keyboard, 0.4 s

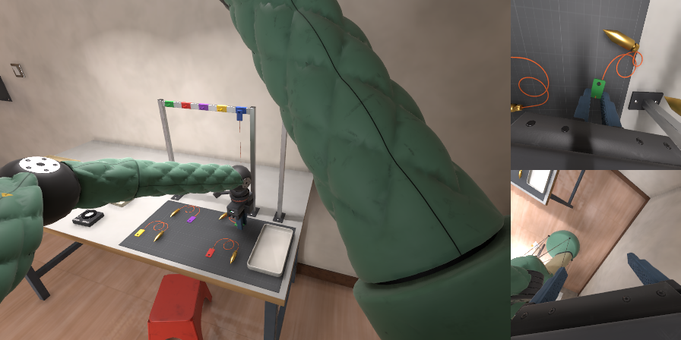R 481 38 326, 0 100 0, 89 0 45, 110. L -49 611 699, 3 100 6, 45 -7 89, 19. Camera 625, 0 48 88, 100 0 0

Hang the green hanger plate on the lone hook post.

L> a4 r40 w1 i2 e2 j2 x19
